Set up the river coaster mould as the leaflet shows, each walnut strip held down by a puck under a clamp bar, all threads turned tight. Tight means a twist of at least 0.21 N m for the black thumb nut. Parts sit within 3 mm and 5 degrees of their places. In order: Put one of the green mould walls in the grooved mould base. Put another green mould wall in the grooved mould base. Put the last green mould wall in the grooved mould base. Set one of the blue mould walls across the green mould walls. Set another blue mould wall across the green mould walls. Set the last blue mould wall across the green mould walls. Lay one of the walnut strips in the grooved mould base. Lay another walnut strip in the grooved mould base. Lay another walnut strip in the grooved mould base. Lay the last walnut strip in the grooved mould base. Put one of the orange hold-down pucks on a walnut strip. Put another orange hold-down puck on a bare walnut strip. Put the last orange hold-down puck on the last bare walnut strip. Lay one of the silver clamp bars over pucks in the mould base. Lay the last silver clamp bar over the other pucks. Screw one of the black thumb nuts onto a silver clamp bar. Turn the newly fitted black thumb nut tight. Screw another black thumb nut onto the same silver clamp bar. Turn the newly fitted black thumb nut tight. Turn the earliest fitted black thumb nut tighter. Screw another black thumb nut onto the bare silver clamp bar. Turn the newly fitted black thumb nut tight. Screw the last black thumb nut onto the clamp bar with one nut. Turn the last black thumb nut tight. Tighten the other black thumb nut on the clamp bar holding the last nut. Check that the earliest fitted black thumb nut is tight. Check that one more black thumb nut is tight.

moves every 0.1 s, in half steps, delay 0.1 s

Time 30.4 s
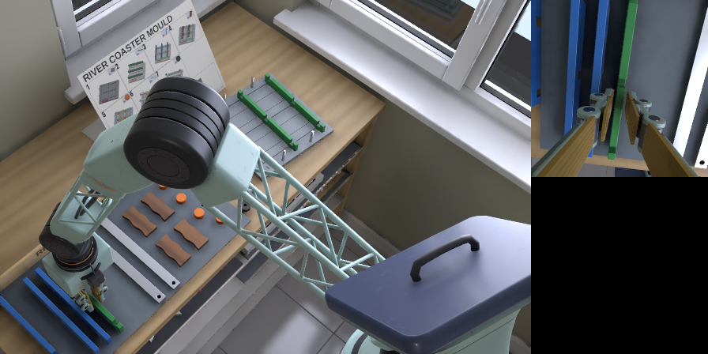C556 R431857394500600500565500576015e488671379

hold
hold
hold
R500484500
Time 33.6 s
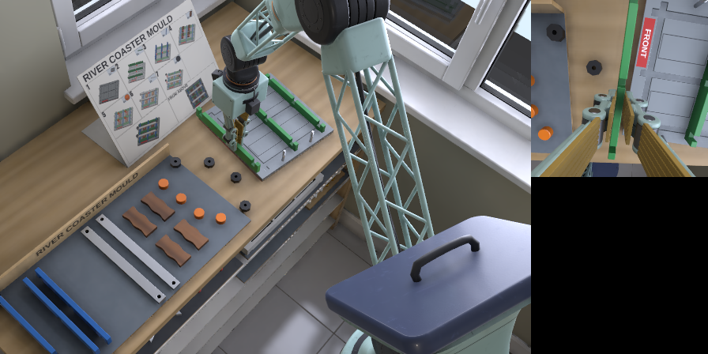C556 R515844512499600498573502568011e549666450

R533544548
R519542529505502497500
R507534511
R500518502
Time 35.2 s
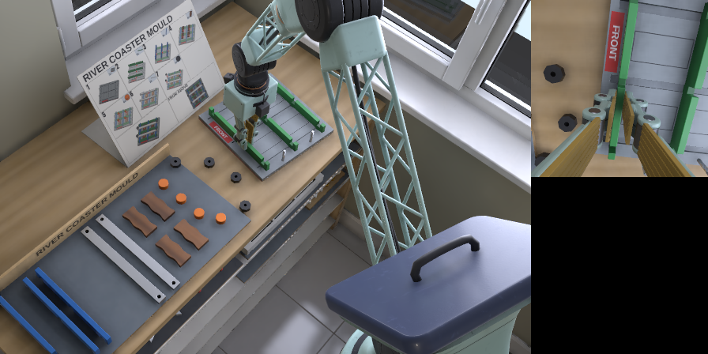C556 R519856518501600500574499567011e549674458

hold
hold
R500500500500500500500
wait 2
R500500500
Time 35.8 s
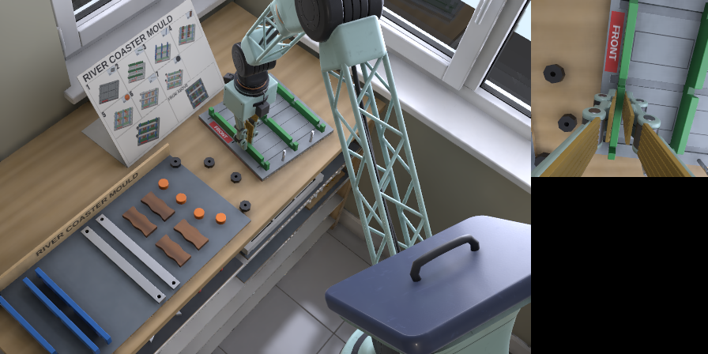C556 R519856519500600501574499567011e549674458

hold
hold
hold
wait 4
R500500500500500500510
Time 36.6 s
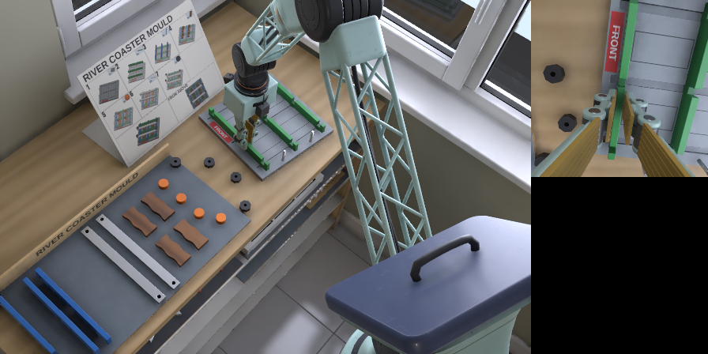C556 R519856519500600501574499567011e549674458

hold
hold
hold
hold
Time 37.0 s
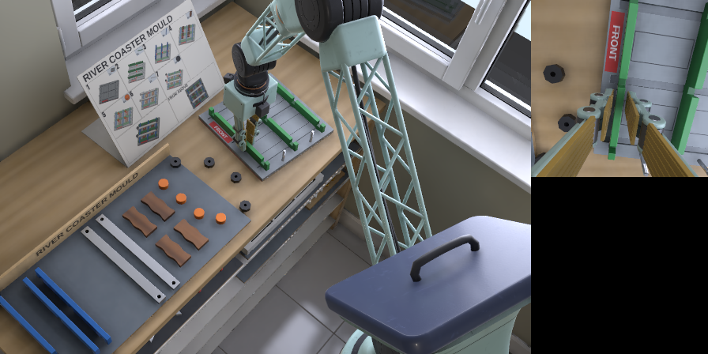C556 R519856519500600501574499567021e549674458

hold
R500488500
R499472496
R490458484
R476454466
R456464442500498500500
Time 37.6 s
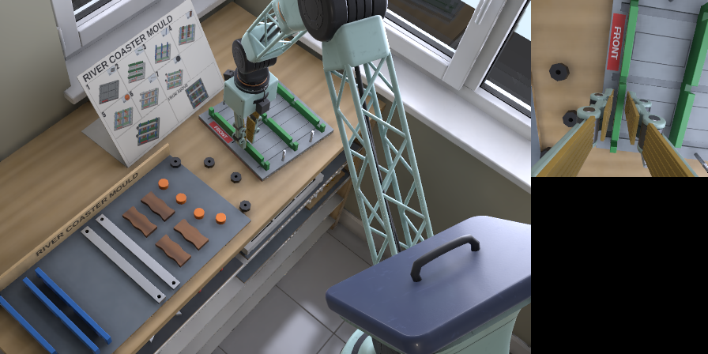C556 R518850516500600501574499567021e549668452

R444480423
R435496412
R435500410498498498500
R435500412498496500500
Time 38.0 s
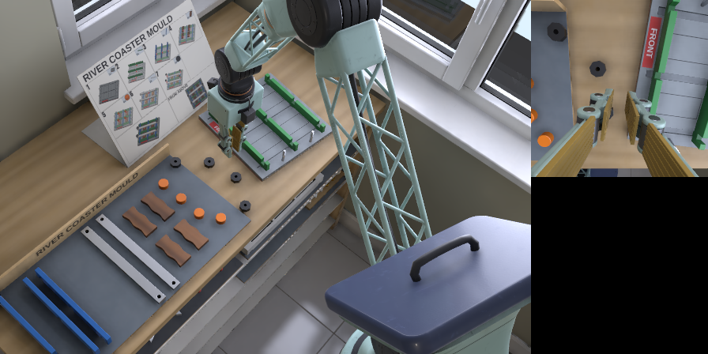C556 R506846500501600502573498568021e541663441

R435500412
R437500410496496501500
R435500410
R435500410
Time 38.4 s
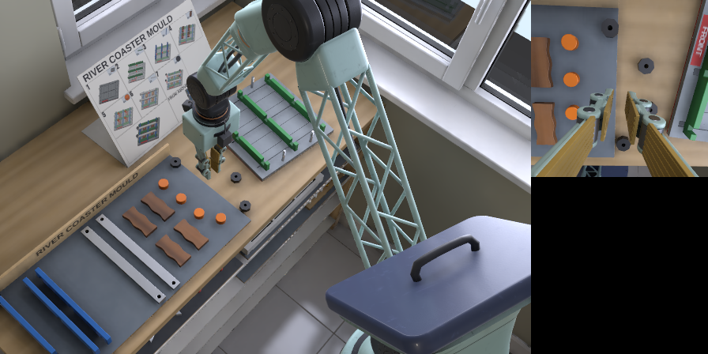C556 R494846483501600502572498570021e534661433

R435500412497498503500
R435500412497496503500
R435500410
R435500410497498503500
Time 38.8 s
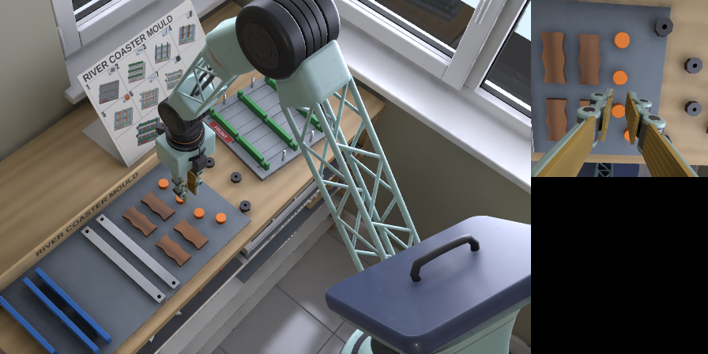C556 R479846462501600502570498571021e522659419

R435500410497498503500
R435500412497496503500
R435500410
R435500410496498501500
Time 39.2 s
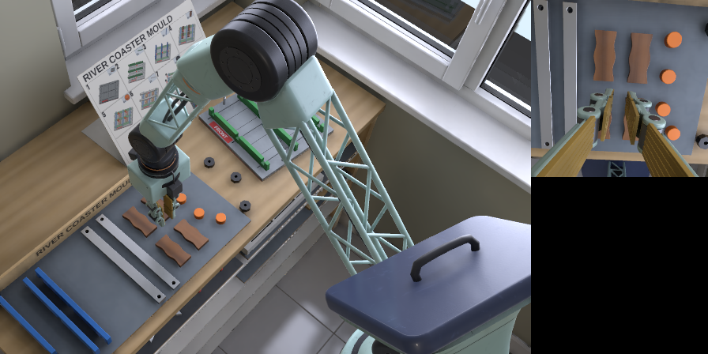C556 R467846446501600502569498573021e516659410

R435500410494498501500
R433502413
R435502412497496503500
R435502410
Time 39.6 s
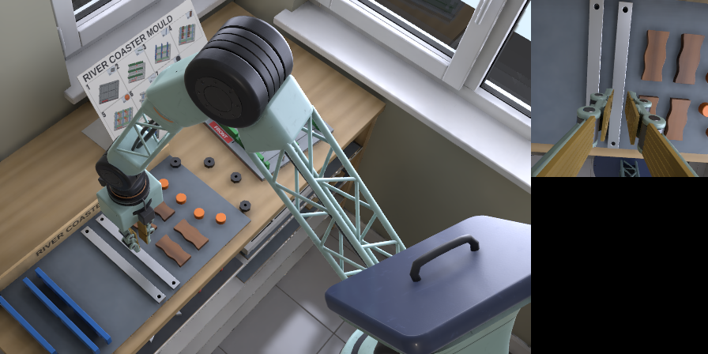C556 R452846424501600502568498574021e505660395

R433500411497496503500
R433500411
R435500412
R438500416497498503500
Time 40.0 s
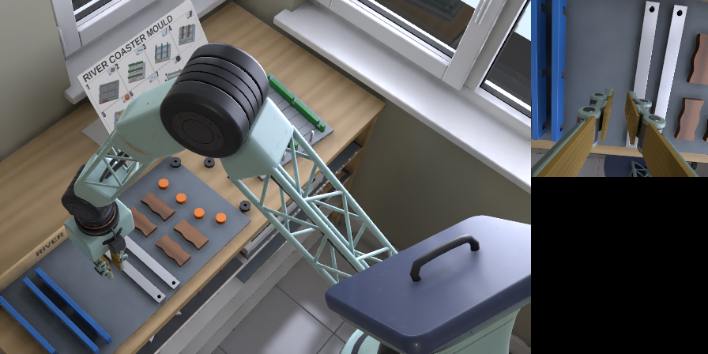C556 R440846408501600502566498575021e500662385

R444502423497496503500
R452504435
R462508449
R474510467
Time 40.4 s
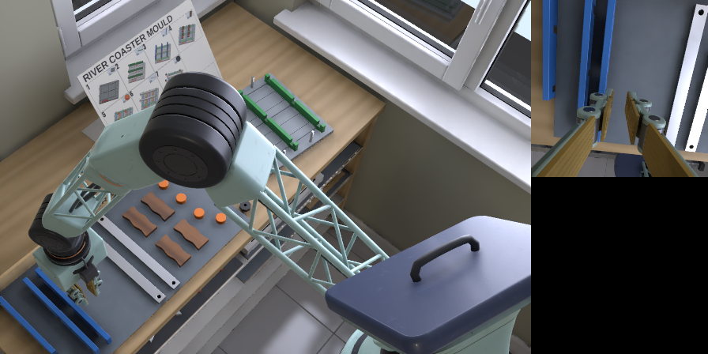C556 R428846390501600502565498576021e493665373

R485512481
R494510493
hold
hold
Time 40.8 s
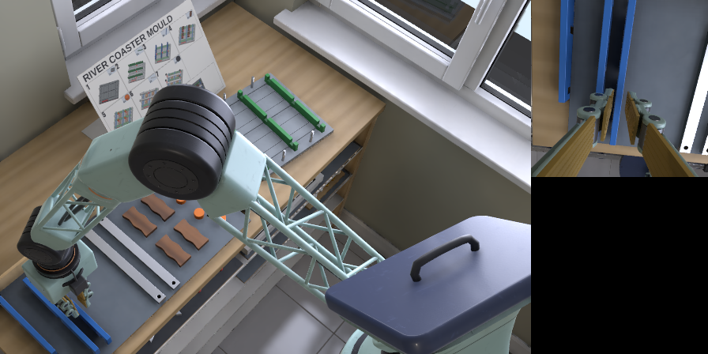C556 R425848386500600501565499576021e491667372

hold
R500510502
R500522502
R500534500
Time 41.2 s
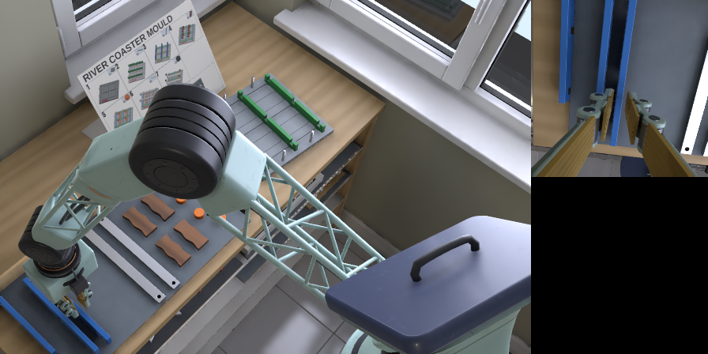C556 R425849387500600500565500576021e490668373

R500536500
R500532500
R500524500
hold
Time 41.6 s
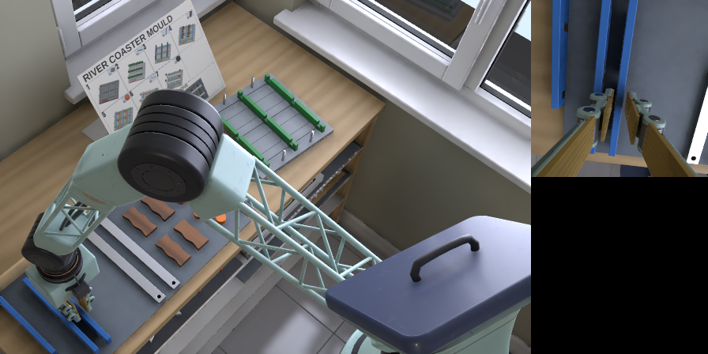C556 R425856387500600500565500576021e486671374

R500502500
hold
hold
R500500500500498500479
hold
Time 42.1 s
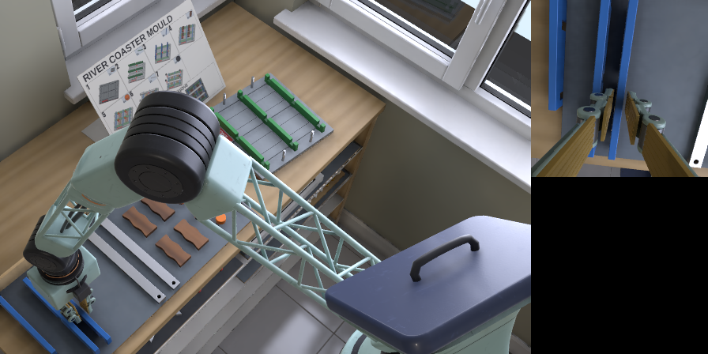C556 R425857387500600500565500576021e486672374

R500500500500500500500
hold
hold
hold
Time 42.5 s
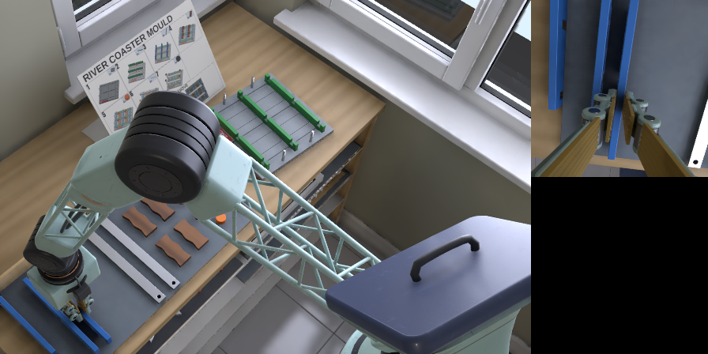C556 R425857387500600500564500577011e486672374

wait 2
R500484500
R500466502500502500500
R507444513500508500500
R514434527500516500500
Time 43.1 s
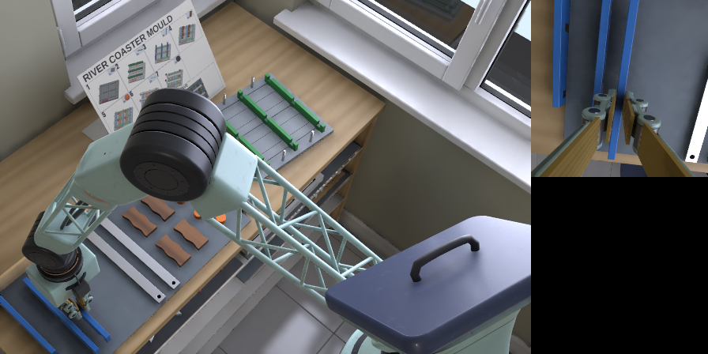C556 R425851387499600501566500575011e490668373

R526438553500522498500
R538452578500526498500
R546470594500526498500
R551480597500526498500
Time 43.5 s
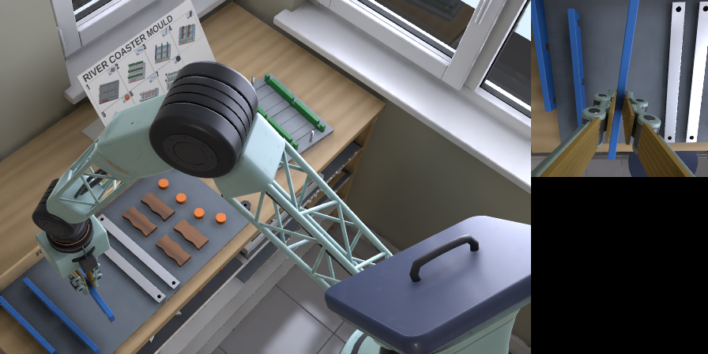C556 R431841400499600500577501564011e498662378

R551490597502526498500
R551496597502528498500
R549500600504528499500
R549500600504526499500
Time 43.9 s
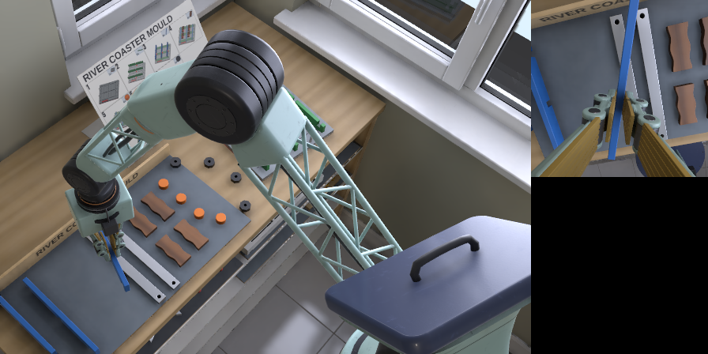C556 R443839423499600498589502545011e507659394

R551500599503526497500
R551500599503528497500
R551502599503528497500
R549502600503526497500
